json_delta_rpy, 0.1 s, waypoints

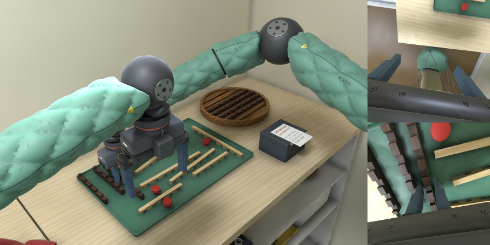R 852 119 27, 0 0 -100, 11 -99 0, 23. L 507 183 297, 0 0 -100, 0 -100 0, 110. Camera 32 442 769, 69 -48 -54, -59 -81 -4

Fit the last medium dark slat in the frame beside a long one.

{"right": {"position": {"x": 0.2, "y": 0.2, "z": 0.1}, "rotation": {"roll": -0.3, "pitch": -0.2, "yaw": 0.4}, "grip": 0.02}, "left": {"position": {"x": 0.1, "y": 0.4, "z": -0.1}, "rotation": {"roll": 0.1, "pitch": -0.1, "yaw": 0.0}}}
